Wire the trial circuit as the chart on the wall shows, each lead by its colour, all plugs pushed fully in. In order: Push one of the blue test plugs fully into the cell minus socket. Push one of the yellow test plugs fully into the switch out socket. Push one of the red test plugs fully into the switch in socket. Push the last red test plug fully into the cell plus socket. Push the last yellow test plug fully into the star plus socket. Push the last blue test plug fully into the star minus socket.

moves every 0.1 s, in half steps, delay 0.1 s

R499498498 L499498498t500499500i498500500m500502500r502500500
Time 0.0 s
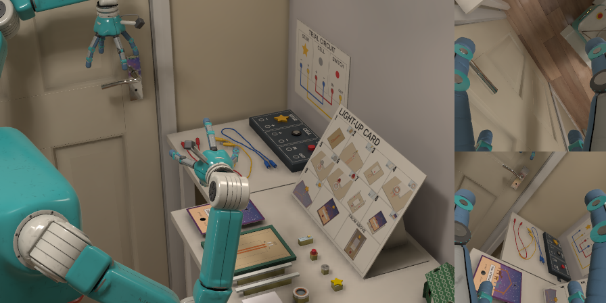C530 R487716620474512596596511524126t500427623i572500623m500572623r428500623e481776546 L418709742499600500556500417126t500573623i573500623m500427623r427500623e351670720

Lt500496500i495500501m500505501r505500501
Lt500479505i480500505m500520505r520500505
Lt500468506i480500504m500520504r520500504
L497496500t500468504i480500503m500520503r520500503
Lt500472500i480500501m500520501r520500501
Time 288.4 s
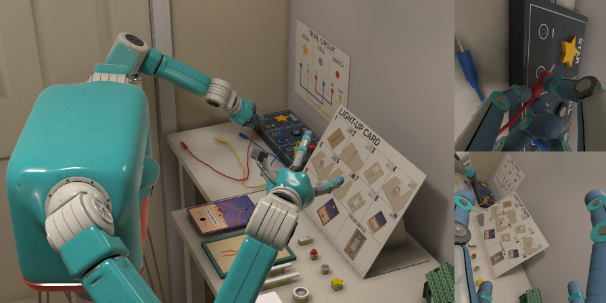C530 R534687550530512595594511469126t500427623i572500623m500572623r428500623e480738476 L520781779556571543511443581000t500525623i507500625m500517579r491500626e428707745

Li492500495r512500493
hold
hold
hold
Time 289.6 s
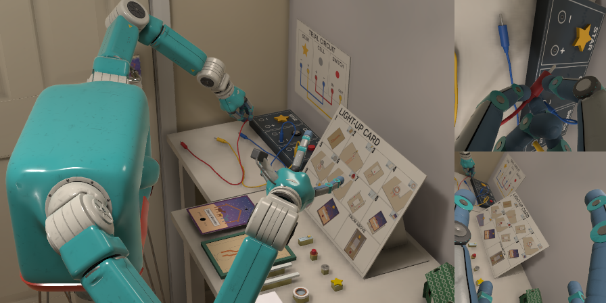C530 R534687550530512595594511469126t500427623i572500623m500572623r428500623e480738476 L510770768546586525513466593000t500525623i509500625m500517579r493500624e431678742

L486474458466480500500
L489476458468478499500
L491476459470478498500
L490478460469476497500
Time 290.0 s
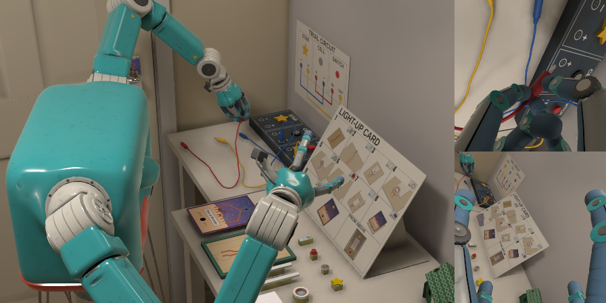C530 R534687550530512595594511469126t500427623i572500623m500572623r428500623e480738476 L508765758543590511498489599000t500525623i509500625m500517579r493500624e433668738

L493480463469476494500
L501482463473476492500
L508484464474476489500
L511488467474474487500
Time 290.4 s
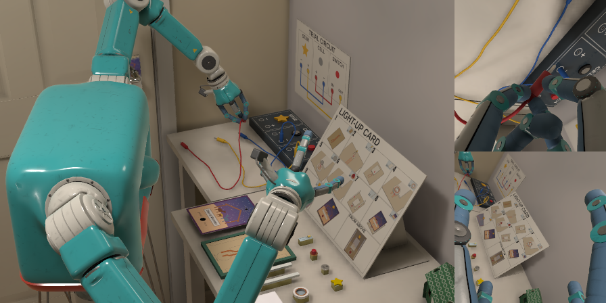C530 R534687550530512595594511469126t500427623i572500623m500572623r428500623e480738476 L508761750547588500481510598000t500525623i509500625m500517579r493500624e432664736

L518490470475474484500
L519492472475474484500
L520490471475474484500
L520490471478474485500
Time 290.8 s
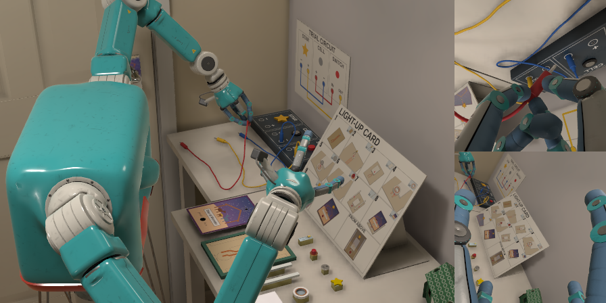C530 R534687550530512595594511469126t500427623i572500623m500572623r428500623e480738476 L512760743558581495465530588000t500525623i509500625m500517579r493500624e430665737

L521492472478472485500
L523494479479472486500
L523496488481472485500
L525496496482472483500
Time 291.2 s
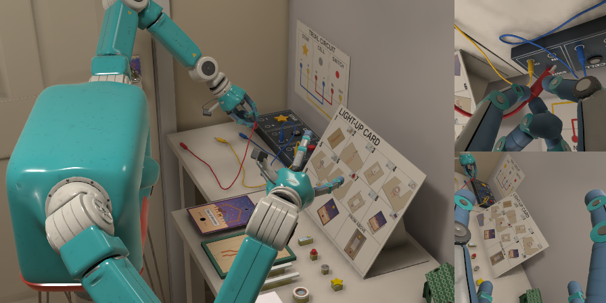C530 R534687550530512595594511469126t500427623i572500623m500572623r428500623e480738476 L517759739567574496452547574000t500525623i509500625m500517579r493500624e431667738

L528498505483470482500
L531500511486470483500
L530502513486468483500
L528502514485470481500
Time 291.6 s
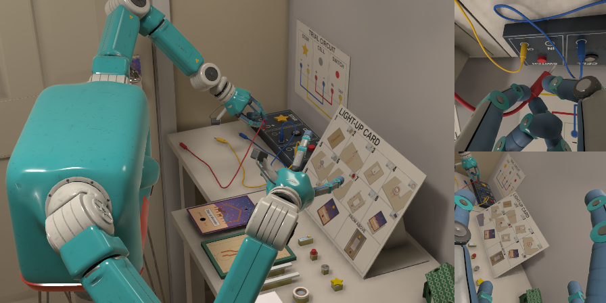C530 R534687550530512595594511469126t500427623i572500623m500572623r428500623e480738476 L524759741576564505445562556000t500525623i509500625m500517579r493500624e432673740

L526502515485470481500
L528500514484470484500
L527500513482470484500
L526502511482472483500e495558512
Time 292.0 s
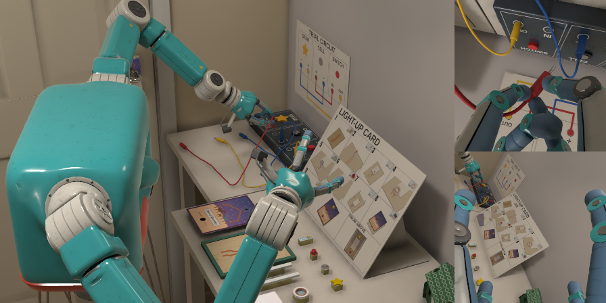C530 R534687550530512595594511469126t500427623i572500623m500572623r428500623e480738476 L530759744582555515443575535000t500525623i509500625m500517579r493500624e431684743

L526502511482472483500e492566511
L526502511482472483500e496564509
L525506509482472484500
L523514508482474487500
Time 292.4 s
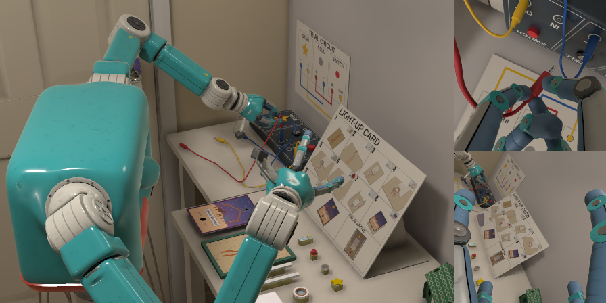C530 R534687550530512595594511469126t500427623i572500623m500572623r428500623e480738476 L536760747584547526449585512000t500525623i509500625m500517579r493500624e431697745

L517528507482476492500
L515536506481478494500
L510540501482484496500
L507538501484488500500
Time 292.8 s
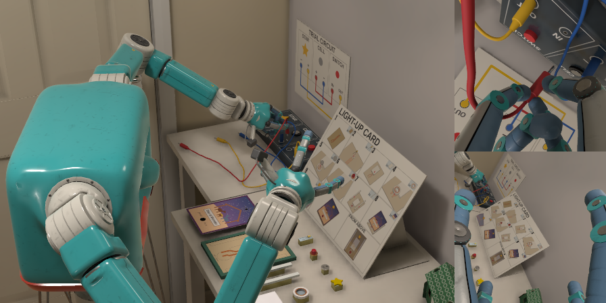C530 R534687550530512595594511469126t500427623i572500623m500572623r428500623e480738476 L540768748582547532452588492000t500525623i509500625m500517579r493500624e433710745

L504530500489490501500
L503518501494494501500
L500508500
L498500501
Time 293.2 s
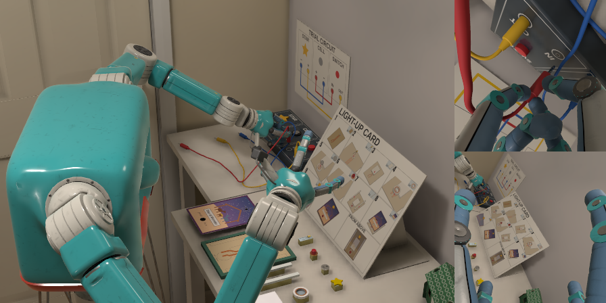C530 R534687550530512595594511469126t500427623i572500623m500572623r428500623e480738476 L541773748580550533452587485000t500525623i509500625m500517579r493500624e434715744

hold
hold
L500498500493500504500
L500498500488500507500
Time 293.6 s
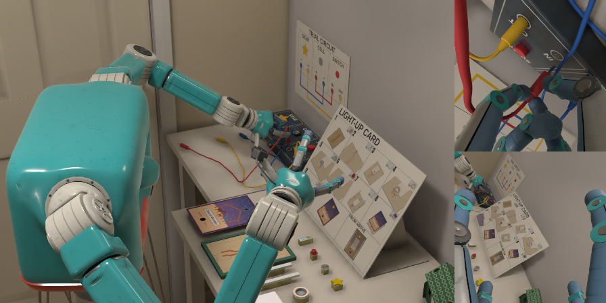C530 R534687550530512595594511469126t500427623i572500623m500572623r428500623e480738476 L541773749579551532451586483000t500525623i509500625m500517579r493500624e434714744

L502498499482500510500
L502502499482500512500
L503504501487500509500
L500506500493500504500
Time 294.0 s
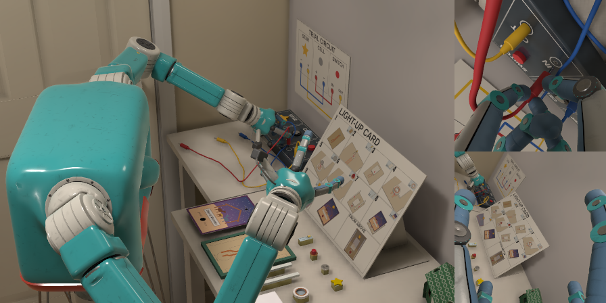C530 R534687550530512595594511469126t500427623i572500623m500572623r428500623e480738476 L541774748576560526446580474000t500525623i509500625m500517579r493500624e437709745

L500506500
L498504501
hold
hold
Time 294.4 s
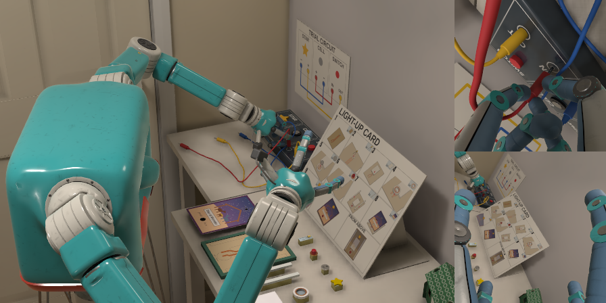C530 R534687550530512595594511469126t500427623i572500623m500572623r428500623e480738476 L541775748575561526445579473000t500525623i509500625m500517579r493500624e437710744

L499498498
hold
hold
L500502500
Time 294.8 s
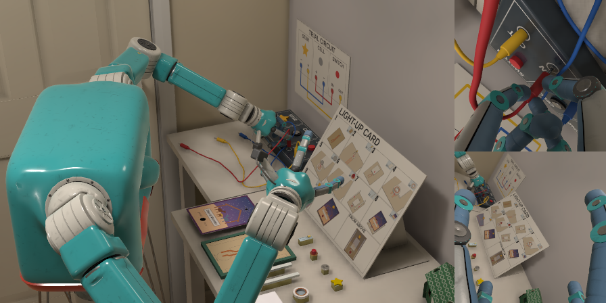C530 R534687550530512595594511469126t500427623i572500623m500572623r428500623e480738476 L541775748575561526445579473000t500525623i509500625m500517579r493500624e437710744

L501508502
L501512502
L502514499i497500497r500500499
hold
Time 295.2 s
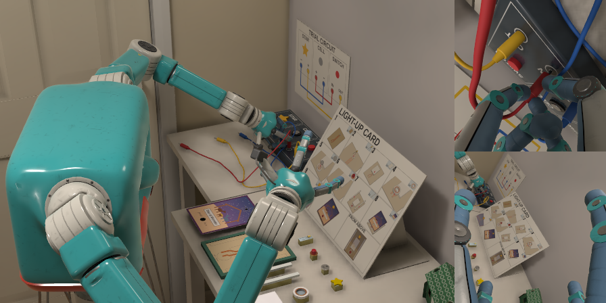C530 R534687550530512595594511469126t500427623i572500623m500572623r428500623e480738476 L542777748576560526446580473000t500525623i509500625m500517579r493500624e438712744

Lr500500498
Li493500495r501500498
Li491500495r502500499
Li490500494r504500499
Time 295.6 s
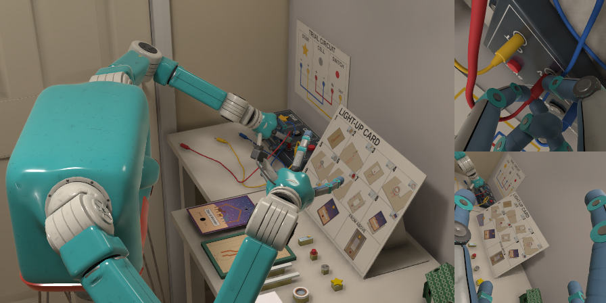C530 R534687550530512595594511469126t500427623i572500623m500572623r428500623e480738476 L542777748576560526446580473000t500525623i508500623m500517579r491500623e438713744

hold
L498504501
L498508501
L498514501
